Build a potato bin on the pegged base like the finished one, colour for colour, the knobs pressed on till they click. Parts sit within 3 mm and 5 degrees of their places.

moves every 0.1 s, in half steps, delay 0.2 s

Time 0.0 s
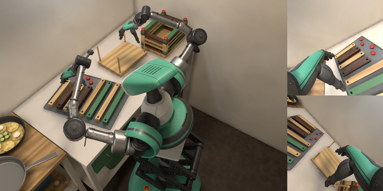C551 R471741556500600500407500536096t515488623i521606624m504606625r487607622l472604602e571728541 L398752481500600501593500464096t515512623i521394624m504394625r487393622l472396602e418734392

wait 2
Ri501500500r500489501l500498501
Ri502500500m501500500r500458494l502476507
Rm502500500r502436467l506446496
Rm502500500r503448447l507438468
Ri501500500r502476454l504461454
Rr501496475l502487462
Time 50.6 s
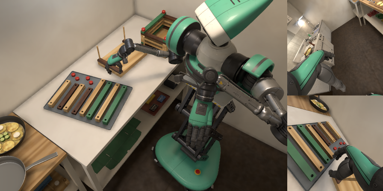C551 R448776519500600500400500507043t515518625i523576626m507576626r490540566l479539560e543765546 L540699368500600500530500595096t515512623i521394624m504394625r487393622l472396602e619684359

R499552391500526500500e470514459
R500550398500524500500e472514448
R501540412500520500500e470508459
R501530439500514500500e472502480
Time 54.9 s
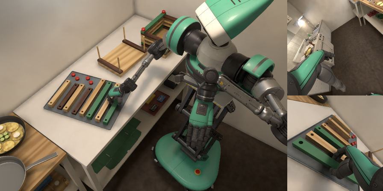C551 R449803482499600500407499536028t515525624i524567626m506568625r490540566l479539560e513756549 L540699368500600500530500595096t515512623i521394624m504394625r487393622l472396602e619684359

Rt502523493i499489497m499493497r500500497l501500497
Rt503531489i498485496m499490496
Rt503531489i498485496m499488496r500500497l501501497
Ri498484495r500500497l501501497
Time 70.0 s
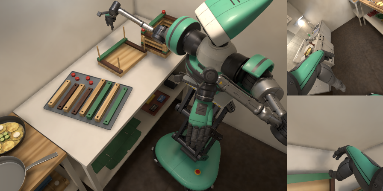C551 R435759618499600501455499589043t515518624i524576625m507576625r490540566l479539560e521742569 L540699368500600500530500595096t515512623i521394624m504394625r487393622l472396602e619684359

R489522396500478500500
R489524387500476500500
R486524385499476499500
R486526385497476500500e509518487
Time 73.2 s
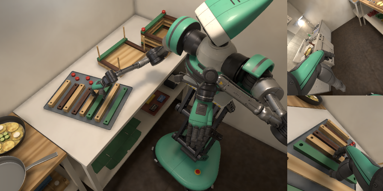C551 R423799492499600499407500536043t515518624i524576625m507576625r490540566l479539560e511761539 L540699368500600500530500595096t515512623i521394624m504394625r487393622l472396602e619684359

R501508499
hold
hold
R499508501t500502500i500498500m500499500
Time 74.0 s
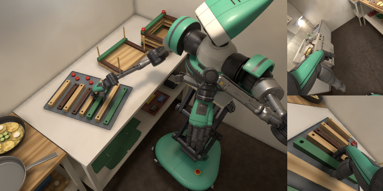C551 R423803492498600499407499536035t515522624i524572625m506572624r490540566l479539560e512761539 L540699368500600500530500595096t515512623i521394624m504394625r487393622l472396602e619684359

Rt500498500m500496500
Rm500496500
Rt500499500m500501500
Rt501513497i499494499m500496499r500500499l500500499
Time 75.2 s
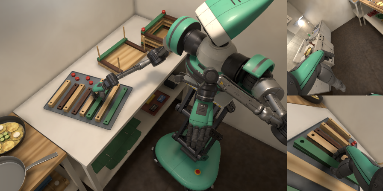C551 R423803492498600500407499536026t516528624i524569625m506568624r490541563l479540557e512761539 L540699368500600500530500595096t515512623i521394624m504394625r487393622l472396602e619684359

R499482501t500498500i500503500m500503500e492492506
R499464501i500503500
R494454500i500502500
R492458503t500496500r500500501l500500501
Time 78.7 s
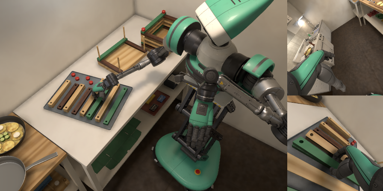C551 R423804492498600500407499537024t516527624i523566625m506566624r490540563l479539557e512761538 L540699368500600500530500595096t515512623i521394624m504394625r487393622l472396602e619684359

R499504501t500501500i500499500m501499500r500500501l500499501
R499502501t500499500i500501500m501501500r500500502
R499500501t500498500i500501500m500502500
R499490501t500499500i500502500m500503500l500500501
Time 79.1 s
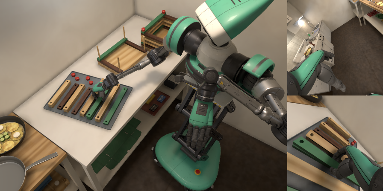C551 R423803492499600500407499537026t516525624i523567625m506566625r490540562l479539556e512761538 L540699368500600500530500595096t515512623i521394624m504394625r487393622l472396602e619684359

R499472501t500498500i500503500m500503500
R497458500t500497500i500504500m500504500
R497456500t500497500i500504500r500500501e485490505
R496464502t500497500m500503500r500500502l500500501
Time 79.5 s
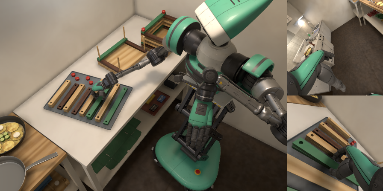C551 R423800493499600500407500537031t516523624i523569625m506569624r490540563l479539557e511761539 L540699368500600500530500595096t515512623i521394624m504394625r487393622l472396602e619684359

Ri501502500m500503500l500500502
Ri501502500r500500502
R500500500
Rm500501500
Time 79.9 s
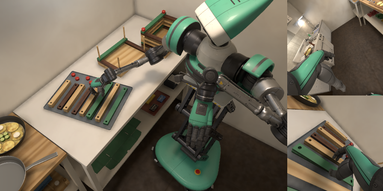C551 R422794493500600499407500537038t515520624i523573625m506573624r490540565l478539558e509759539 L540699368500600500530500595096t515512623i521394624m504394625r487393622l472396602e619684359

Rm500500501
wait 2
R504506498500502500500
R507514498
R508522497500502500500
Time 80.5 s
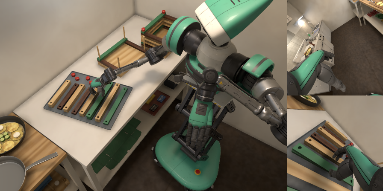C551 R423794493500600499407500537040t515520624i524574625m506574625r491540566l478539559e509760539 L540699368500600500530500595096t515512623i521394624m504394625r487393622l472396602e619684359

R506530497500504500500
R504536498
R501538499
R500526500
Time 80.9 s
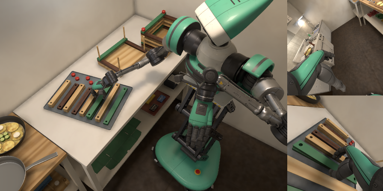C551 R424801492500600499408500539039t515520624i524574625m506574625r491540566l478539559e511761538 L540699368500600500530500595096t515512623i521394624m504394625r487393622l472396602e619684359

hold
R501504501m500501500
Rm500501500
Rt500502500i500498500m500498500
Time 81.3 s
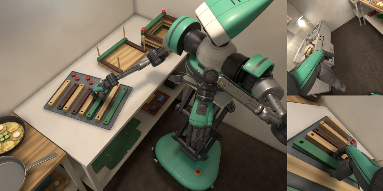C551 R424803492499600500408499539039t515520624i524574625m506573625r491540566l478539559e512761538 L540699368500600500530500595096t515512623i521394624m504394625r487393622l472396602e619684359

R501506501t500504500i500496500m500496500
R501510501i500496500m500496500
Rt499504500i500496500m500499500
Rt499503500i500496500m500502500
Rt500503500i500496500
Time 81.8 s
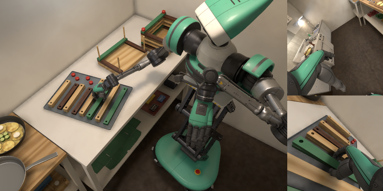C551 R424805492500600500408500539032t516523624i524571625m506570625r491540566l478539559e512762538 L540699368500600500530500595096t515512623i521394624m504394625r487393622l472396602e619684359

Rt500503500
Rt501510498i499496499m500494499r500500499
Rt502523493i498490497m500488496r500500497l501501498
Rt503531488i498485495m499483494
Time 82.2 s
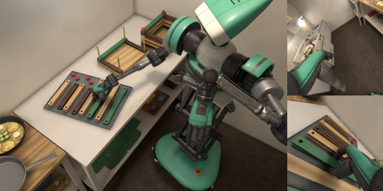C551 R424805492500600499408500539028t515526624i524568625m506571625r491540566l478539559e512762538 L540699368500600500530500595096t515512623i521394624m504394625r487393622l472396602e619684359

Ri498484495m499486495r500500497l501501497
Rt504530489i498483495m499485495r500500497
Rt503529489l500500498
R500496500t503526490i498484495m500487495r500500497l500500498
R500482500t503523492i499488497m500489496l500500498
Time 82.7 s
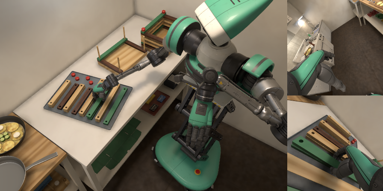C551 R424805492500600499408500539024t515529624i523568625m506568624r491540562l479540556e512762538 L540699368500600500530500595096t515512623i521394624m504394625r487393622l472396602e619684359

R499460501t502519494i499490497m500491497r499500497l500501498
R500430506t502517495i499491498m499492498l500501498
R502406510t501515496m499493498r500501498l500501498e478484512
R504390514t501513496i499492498m500494498l500501498e471478514
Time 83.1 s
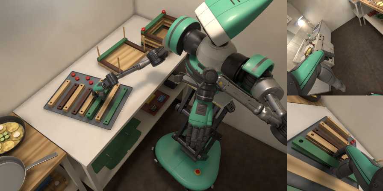C551 R424799492500600499408500539025t515528624i523567625m506568625r490540559l479541553e511761539 L540699368500600500530500595096t515512623i521394624m504394625r487393622l472396602e619684359

R501384520t501512497r500501499
R501384528501502499500r499501499
R506394541501504499500t501516496i499491498m500493498r499501499
R512426570500506500500t501518495i499491497m499492497r500502499
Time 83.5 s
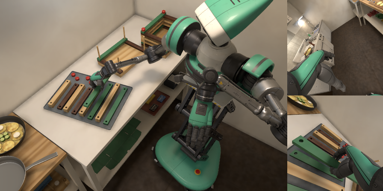C551 R424776496499600500408500540025t515527624i523567625m507568625r490541557l478542551e505756541 L540699368500600500530500595096t515512623i521394624m504394625r487393622l472396602e619684359

R519464601500508500500t502519494i499489497m499491497
R524488616500508500500
R527496619500508500500
R533500616501510499500
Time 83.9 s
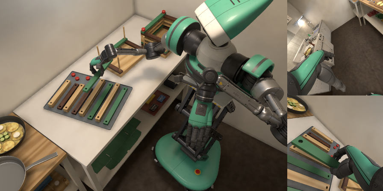C551 R427762513499600500410499544025t515527624i523567625m506567625r490543556l478542551e511755549 L540699368500600500530500595096t515512623i521394624m504394625r487393622l472396602e619684359

R538500613501510499500
R547500609501510499500e571506526
R554500608501510499500e573504520
R561498603501510501500e576506512
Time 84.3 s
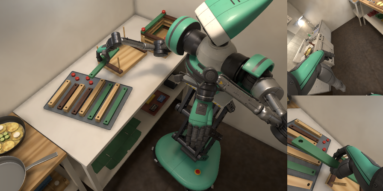C551 R435762538499600500413500550025t515527624i524567625m506567625r490543556l478542551e526757555 L540699368500600500530500595096t515512623i521394624m504394625r487393622l472396602e619684359

R569498597500510500500e577506505
R576500592501510499500e579506499
R580500588501510499500e579504493
R576500580500510500500e573502491
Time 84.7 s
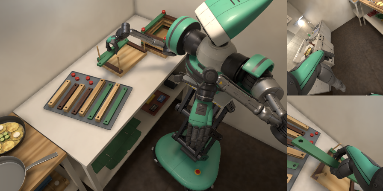C551 R448762560499600500417499556025t515527624i524567625m506567625r490543556l478542551e543759556 L540699369500600500530500595096t515512623i521394624m504394625r487393622l472396602e619684359

R570500569500508500500
R554502551501506499500
R536502532
R516502515
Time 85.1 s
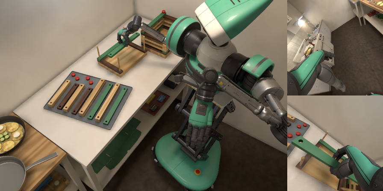C551 R464762577499600500421499561025t515527624i524567625m506567625r490543556l478542551e556759554 L540699368500600500530500595096t515512623i521394624m504394625r487393622l472396602e619684359

hold
hold
hold
Rt501519495l501498504
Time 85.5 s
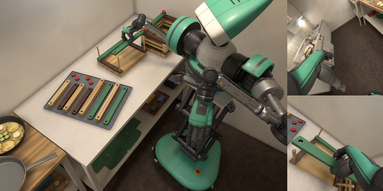C551 R468762580500600501421499562025t515527624i524567625m506567625r490543556l478542551e558759553 L540699368500600500530500595096t515512623i521394624m504394625r487393622l472396602e619684359

hold
hold
Rl502498503
Ri499490498
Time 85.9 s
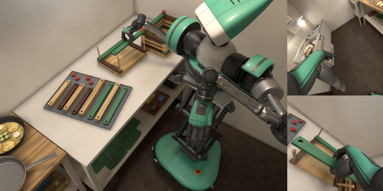C551 R467762580500600501422499562025t514527624i524567625m506567625r490543556l479540554e558759553 L540699368500600500530500595096t515512623i521394624m504394625r487393622l472396602e619684359

Rt503519495l502498502
hold
hold
hold
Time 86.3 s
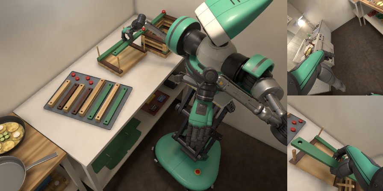C551 R467762580500600501422499562025t514527624i524567626m506567625r490543556l480538557e558759553 L540699368500600500530500595096t515512623i521394624m504394625r487393622l472396602e619684359

R510498492500502500500
R516500485500504500500
R522504482500504500500
R522508482500504500500
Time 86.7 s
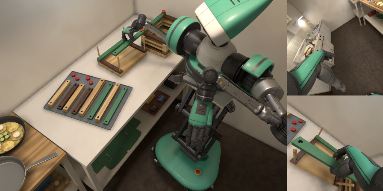C551 R469762579500600501422499563025t515527624i524567626m506567625r490543556l480537557e558759553 L540699369500600500530500595096t515512623i521394624m504394625r487393622l472396602e619684359

R516510488
R505510494
R500510497
R499510499
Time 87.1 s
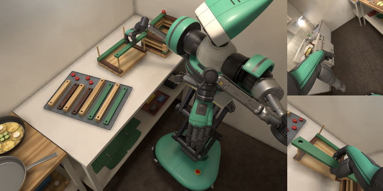C551 R472764576500600501424499565025t515527624i524567626m506567625r490543556l480537557e563760549 L540699368500600500530500595096t515512623i521394624m504394625r487393622l472396602e619684359

R499506501
R500504503
R501504501
R503504500
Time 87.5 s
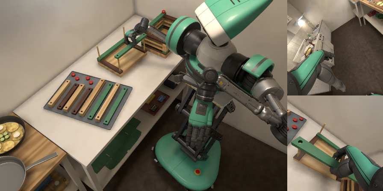C551 R472766576500600501424499564025t515527624i524567626m506567625r490543556l480537557e563760548 L540699368500600500530500595096t515512623i521394624m504394625r487393622l472396602e619684359

R501502499
R503502497
R501502499
R500502500
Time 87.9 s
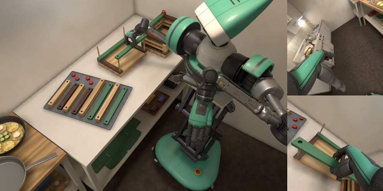C551 R472767576500600501424499564025t515528624i524567626m506568625r490543556l480537557e564760548 L540699368500600500530500595096t515512623i521394624m504394625r487393622l472396602e619684359

hold
hold
hold
R500512500
R500530500
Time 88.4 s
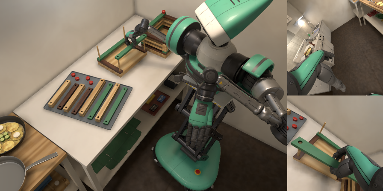C551 R472767576500600501424499564025t515528624i524567626m506568625r490543556l480537557e564760547 L540699368500600500530500595096t515512623i521394624m504394625r487393622l472396602e619684359

R501548499
R500560500e531492490
R500568500e539478511
R500570500e538470521
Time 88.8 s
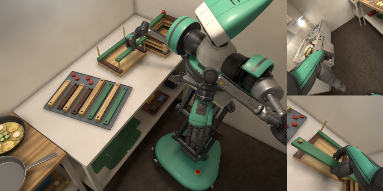C551 R472773576500600501424499564025t515528624i524567626m506568625r490543556l480537557e567761545 L540699368500600500530500595096t515512623i521394624m504394625r487393622l472396602e619684359

R501570499e532468524
R501564499e524466527
R500550500e514474526
R501534501e508486512
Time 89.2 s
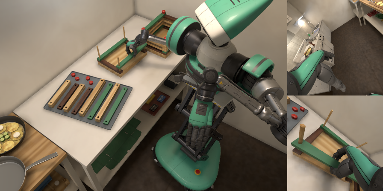C551 R472790576500600501423499564025t515528624i524567626m506568625r490543556l480537557e575754550 L540699368500600500530500595096t515512623i521394624m504394625r487393622l472396602e619684359

R501516499
R501504499
hold
hold
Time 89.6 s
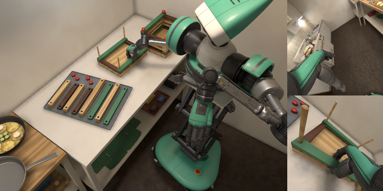C551 R472796576499600501423499564025t515528624i524567626m506568625r490543556l480537557e576752551 L540699368500600500530500595096t515512623i521394624m504394625r487393622l472396602e619684359

R500502500t502514496i499492498m500493498l500499501
R500500500t501505499i500497499m500498499
Rt500499500i500501500m500501500l500501500
Rt500499500i500501500m500501500l500501499
Rt500498500i500502500m500502500
Rt500498500i500502500m500502500
Rt500494500i500506500m500506500r500499502l501500501
Rt500494500l500501501
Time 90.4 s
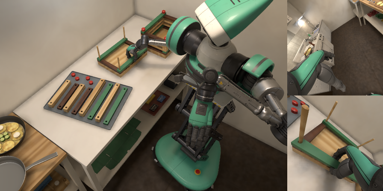C551 R472796576500600501423499564030t514525625i524570626m506570625r490543556l479537557e576752551 L540699368500600500530500595096t515512623i521394624m504394625r487393622l472396602e619684359

Rm500503500r500498506
Rr500499504l500501501
R500492500r500497504
R499476499t501500500i500499500r500498503l500500501
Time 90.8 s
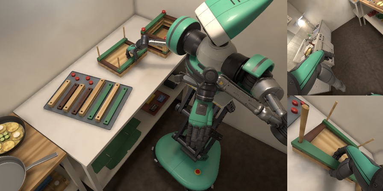C551 R472796576500600501423499564040t514520625i524575626m506575625r490541560l479538558e576752551 L540699368500600500530500595096t515512623i521394624m504394625r487393622l472396602e619684359

R486460495r500499503
R455452487500498500500r500500502l500501501
R425450478500496500500r500500502
R404456472501494499500r500500502e397510542
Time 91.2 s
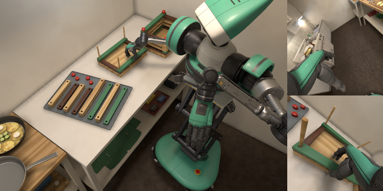C551 R468789574499600501423499564040t515519625i524574626m506575625r491539564l479538559e572752554 L540699368500600500530500595096t515512623i521394624m504394625r487393622l472396602e619684359

R395462467501492499500e387506538
R390466463500492500500r500501501e384502527
R392474459499492501500e385498514
R392490456500492500500e390494506
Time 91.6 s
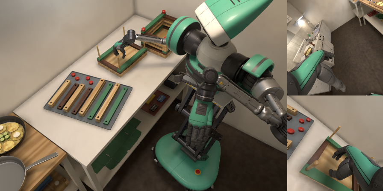C551 R446781567500600501420500560040t515519625i524574626m506575625r491540566l479539560e548754562 L540699369500600500530500595096t515512623i521394624m504394625r487393622l472396602e619684359

R394504453500492500500e395492497
R395512449500492503500e400488488
R396516442500492503500e407486481
R400518434500492503500e408482474
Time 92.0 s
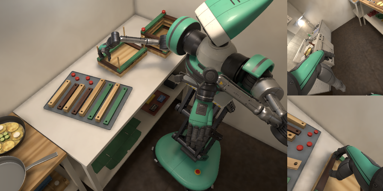C551 R423781557501600500416500555040t515519625i524574626m506575625r491540566l479539560e525752561 L540699368500600500530500595096t515512623i521394624m504394625r487393622l472396602e619684359

R409518428499492501500
R412518421499490501500
R419518414499490501500
R426520406500490503500
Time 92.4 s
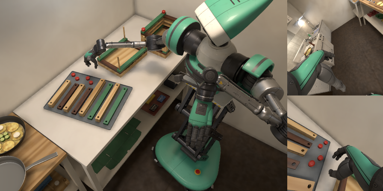C551 R403785542501600500413501550040t515519625i524574626m506575625r491540566l479539560e505747554 L540699368500600500530500595096t515512623i521394624m504394625r487393622l472396602e619684359

R434520400500490503500
R442520394499490501500
R448520388499490501500
R453520385499490501500
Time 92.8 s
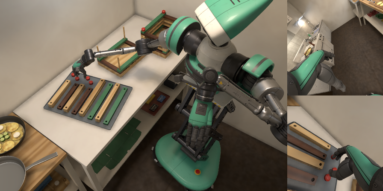C551 R388789522501600500410500544040t515519625i524574626m506575625r491540566l479539560e491745539 L540699368500600500530500595096t515512623i521394624m504394625r487393622l472396602e619684359

R459518385499490501500
R466516391500490503500
R472514405500492503500
R481512429499494501500
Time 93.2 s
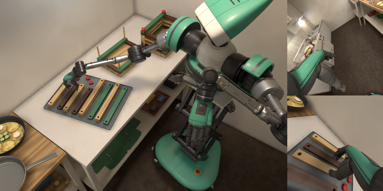C551 R379792499500600500408500538040t515519625i524574626m506575625r491540566l479539560e482741519 L540699368500600500530500595096t515512623i521394624m504394625r487393622l472396602e619684359

R489506455499496501500
R497502479
hold
hold
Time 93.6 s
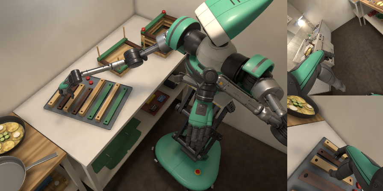C551 R376794489500600500407500536040t515519625i524574626m506575625r491540566l479539559e479737510 L540699368500600500530500595096t515512623i521394624m504394625r487393622l472396602e619684359

hold
hold
hold
R511506518
R520514537
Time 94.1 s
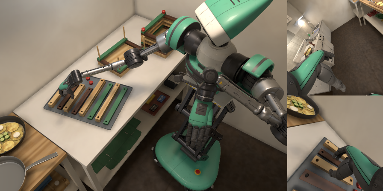C551 R376794489500600500407500536040t515519625i524574626m506575625r491540566l479539560e479738510 L540699368500600500530500595096t515512623i521394624m504394625r487393622l472396602e619684359

R522522544500498500500
R519530536
R512538522
R505538507
